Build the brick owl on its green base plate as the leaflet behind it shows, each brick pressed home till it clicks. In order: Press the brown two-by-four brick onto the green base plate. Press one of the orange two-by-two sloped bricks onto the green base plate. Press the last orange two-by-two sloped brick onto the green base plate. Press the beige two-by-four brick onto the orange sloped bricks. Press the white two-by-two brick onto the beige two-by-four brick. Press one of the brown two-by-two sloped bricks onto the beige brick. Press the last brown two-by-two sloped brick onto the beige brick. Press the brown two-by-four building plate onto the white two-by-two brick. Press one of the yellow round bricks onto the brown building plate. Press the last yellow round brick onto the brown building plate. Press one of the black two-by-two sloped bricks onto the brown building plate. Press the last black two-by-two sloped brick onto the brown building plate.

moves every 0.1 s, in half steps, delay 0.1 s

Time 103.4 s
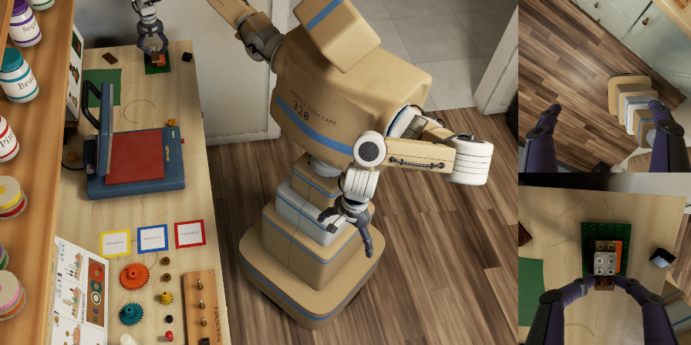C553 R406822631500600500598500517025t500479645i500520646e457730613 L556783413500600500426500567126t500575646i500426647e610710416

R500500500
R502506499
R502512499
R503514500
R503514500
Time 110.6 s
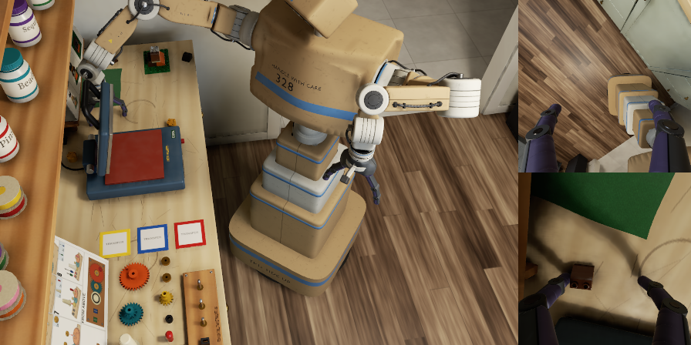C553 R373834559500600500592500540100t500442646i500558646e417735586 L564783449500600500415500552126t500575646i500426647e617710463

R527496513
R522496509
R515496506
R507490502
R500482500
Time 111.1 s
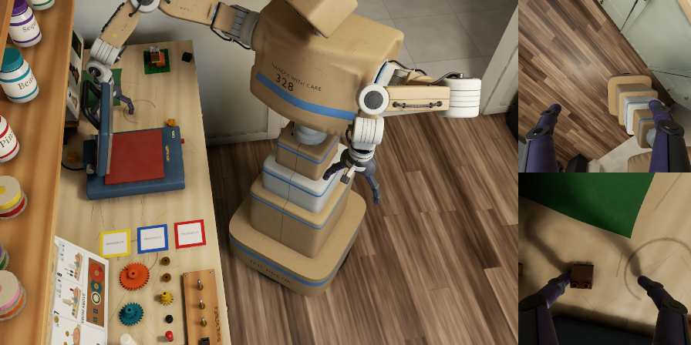C553 R378834561500600500592500540100t500442646i500558646e418734590 L564783449500600500415500552126t500575646i500426647e616710463

R500464500
R503454500
R503464500
hold
hold
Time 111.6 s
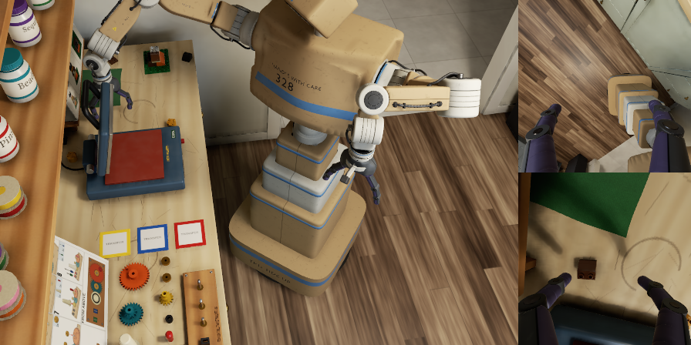C553 R378827560500600500592500540100t500442646i500558646e419730591 L564783449500600500415500552126t500575646i500426647e616710463

hold
hold
R502494499t500507500i500494500
R499494498t500513500i500487500
R494494495
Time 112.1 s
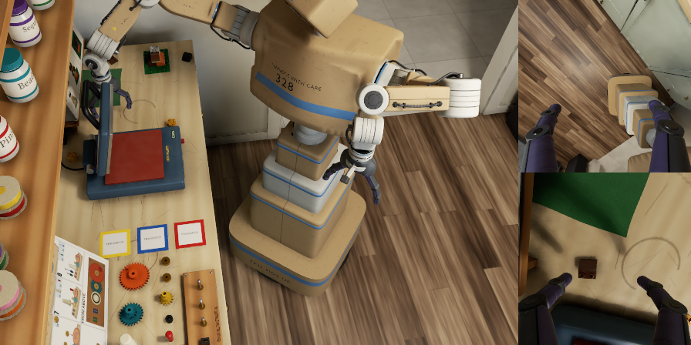C553 R377827560500600500592500540089t500448646i500553646e419730590 L564783449500600500415500552126t500575646i500426647e616710463

R491492492i500487500
R488490491500502500500t500503500i500488500
R487490492t500503500i500488500
R488492491500502500500t500505500i500494500
R487494490498502501500t500507500i500495500
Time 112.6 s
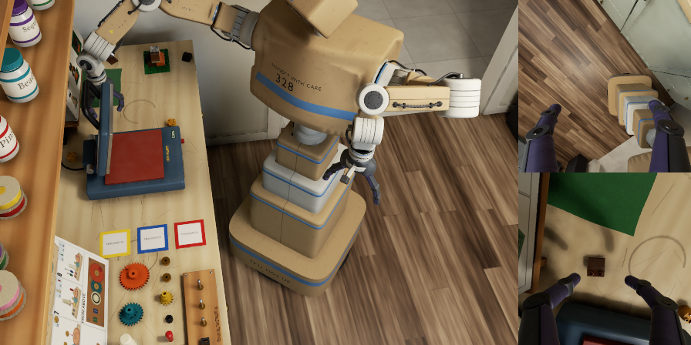C553 R373826558500600500592500539062t500457646i500536646e419731585 L564783449500600500415500552126t500575646i500426647e616710463

R488498491t500507500i500499500
R491502494500502500500t500507499i500487498
R495504496t500504500i500497500
R500504500t500504500i500495500
R503500500t500515497i500483496
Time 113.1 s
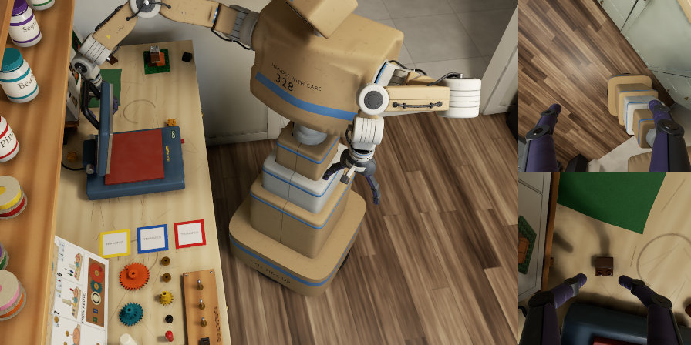C553 R371827556500600500592500538047t500466646i500529646e418733582 L564783449500600500415500552126t500575646i500426647e617710463

Rt500502500i500503500
Ri500506501
hold
hold
R502512503t500504500i500495500
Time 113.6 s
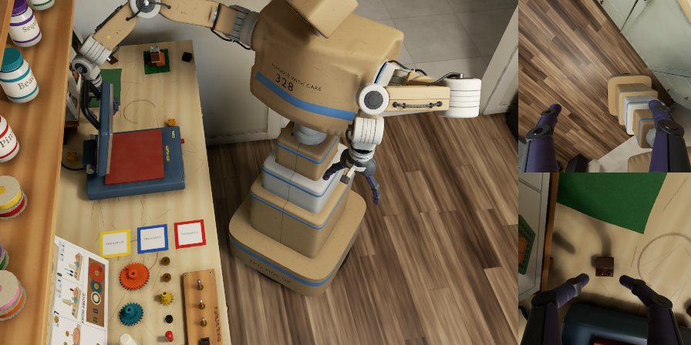C553 R371827556500600500592500538047t500468646i500531647e418733582 L564783449500600500415500552126t500575646i500426647e617710463

R502526503i500495500
R502528503t500505500i500495500
R503520500t500505500i500495500
R503510500t500505500i500495500
Rt500505500i500495500
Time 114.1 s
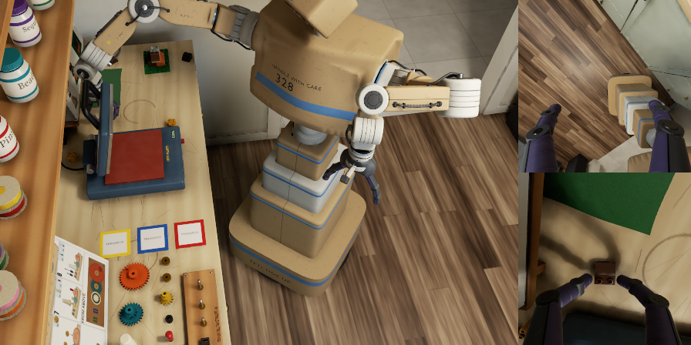C553 R371833556500600500593500538032t500475646i500524647e417737581 L564783449500600500415500552126t500575646i500426647e617710463

Rt500505500i500495500
Rt500501500i500498500
Rt500511496i500482493
R504494502t500522490i500467484
R505480504t500530485i500458475
R507466512500502500500i500459476
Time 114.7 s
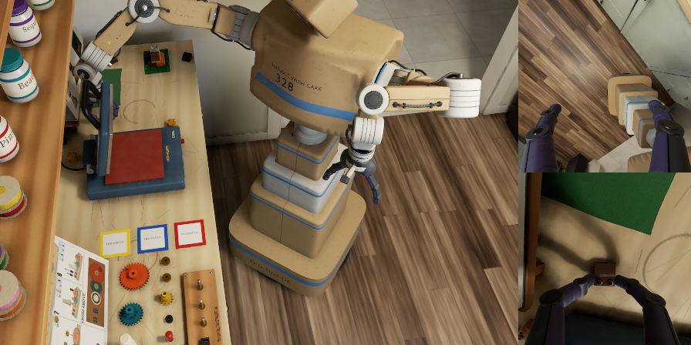C553 R371832556500600500592500538025t500479645i500521646e417736582 L564783449500600500415500552126t500575646i500426647e617710463

R517460540501504502500i500458476
R530464570501506502500
R539470593500506500500
R541476602500506500500e515490604
R541478602502506499500
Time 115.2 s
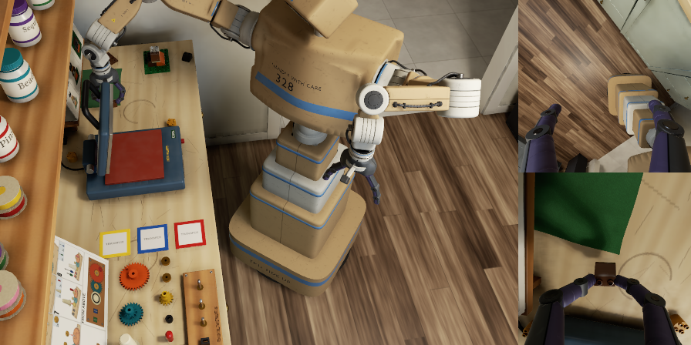C553 R377824574499600499594501534025t500480645i500521646e421729603 L564782449500600500415500552126t500575646i500426647e616710463

R542478601502506499500
R544478602502508499500
R545480604502508499500
R543478605503506498500
R543478605502506499500
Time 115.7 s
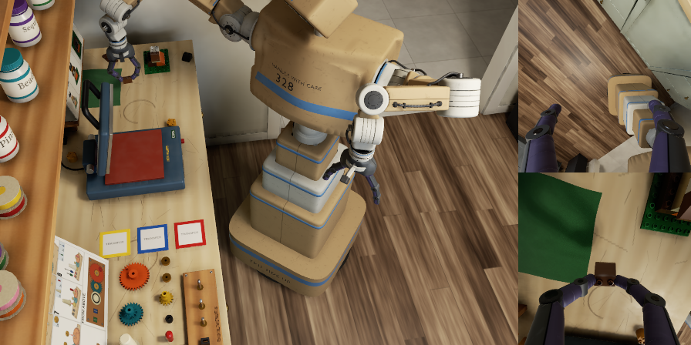C553 R388820600499600499596501528025t500480645i500521646e431726627 L564783449500600500415500552126t500575646i500426647e616710463

R543478605502508499500
R541478602502508499500
R541478602502508499500
R541478602502506499500
R541480599502506499500
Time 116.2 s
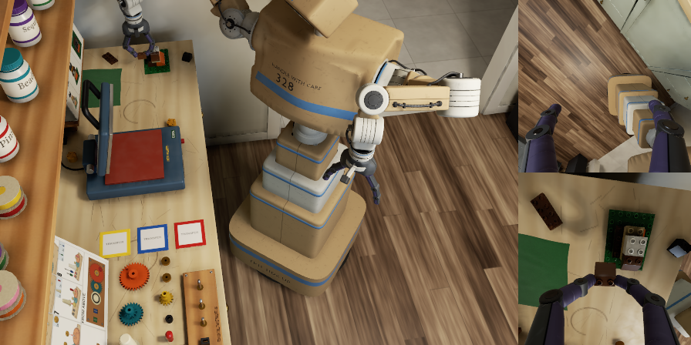C553 R398815627500600500598500522025t500480645i500521646e447719638 L564783449500600500415500552126t500575646i500426647e616710463

R538484591500506500500
R527494567500506500500
R518504544
R510506520502502499500
hold
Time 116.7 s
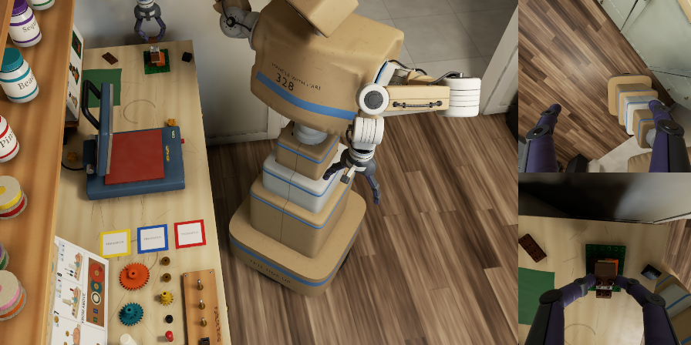C553 R404815643500600500598500518025t500480645i500521646e454718643 L564783449500600500415500552126t500575646i500426647e616710463

hold
hold
hold
hold
R500496500
hold
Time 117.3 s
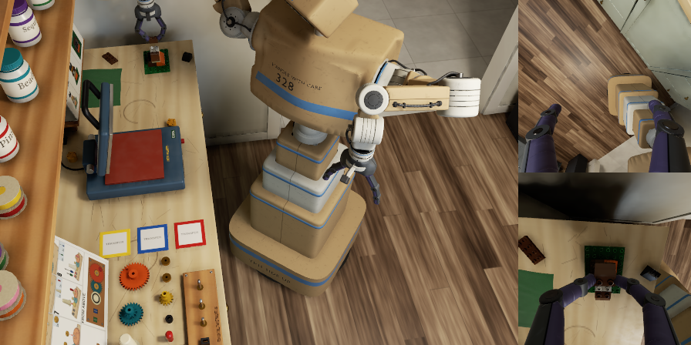C553 R404814643500600500598500517025t500480645i500521646e454718642 L564783449500600500415500552126t500575646i500426647e616710463

hold
hold
R503516500
R501534502
R501532502
R503518500501502502500
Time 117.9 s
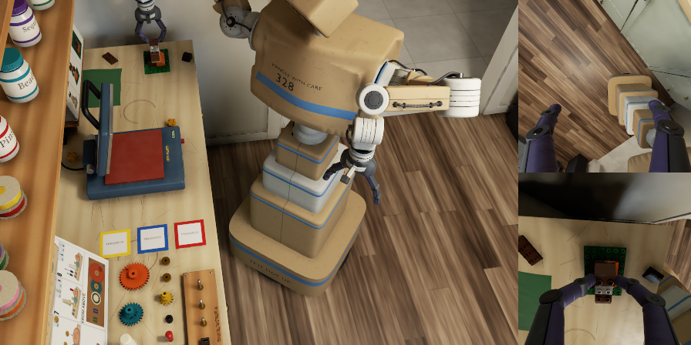C553 R404819643500600500598500518025t500480645i500521646e452721643 L564783449500600500415500552126t500575646i500426647e616710463

R505508496
hold
R504500499
R504498502
R502498503
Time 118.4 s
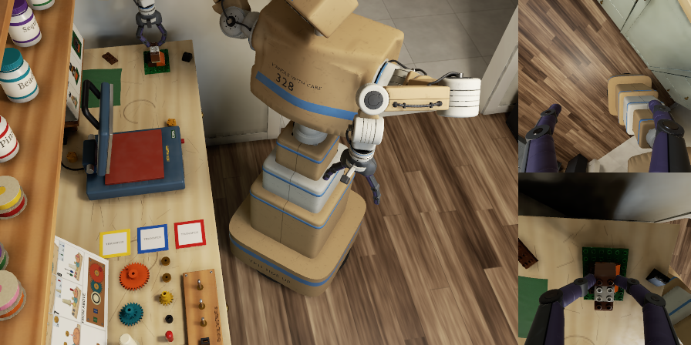C553 R404822643500600501599500517025t500480645i500521646e452721644 L564783449500600500415500552126t500575646i500426647e616710463

R501496504
R500496503
R499498498
R500498497
R503498498
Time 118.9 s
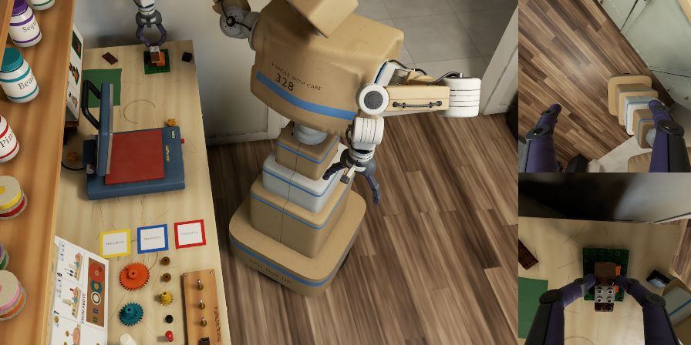C553 R403822643500600501599500517025t500480645i500521646e451721644 L564783449500600500415500552126t500575646i500426647e616710463

hold
R504500502
R504506502
R504512502
R504516502
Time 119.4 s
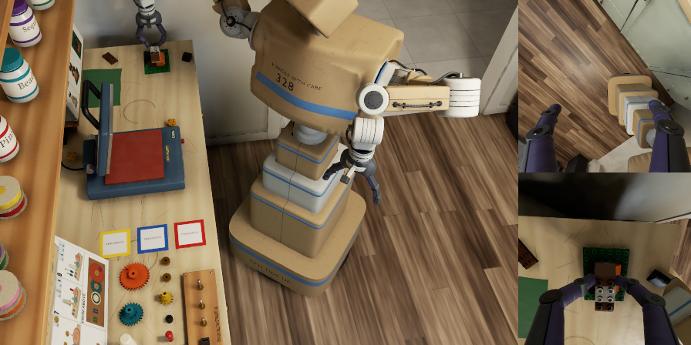C553 R403822643499600501599500517024t500479645i500520645e451722644 L564783449500600500415500552126t500575646i500426647e616710463

R504518502
R504518502499500498500
hold
hold
R504506502
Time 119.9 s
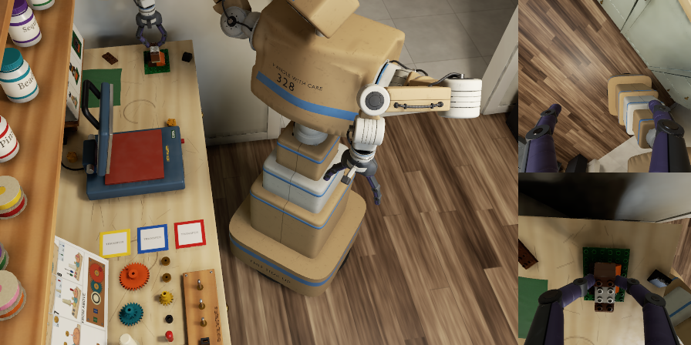C553 R404822643499600500599501517024t500479645i500520645e451722644 L565783449500600500415500552126t500575646i500426647e616710463

R504494502
R504494502
R504494502
R504494499
R506496498
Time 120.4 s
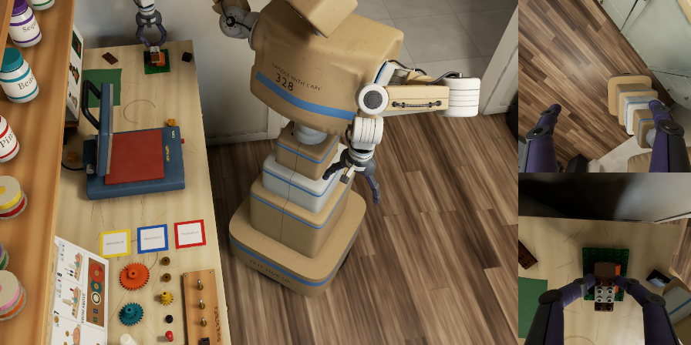C553 R404821643500600500599500517025t500479645i500520645e452721644 L564782449500600500415500552126t500575646i500426647e616710463

hold
R505498504
R502498506
hold
R498496501
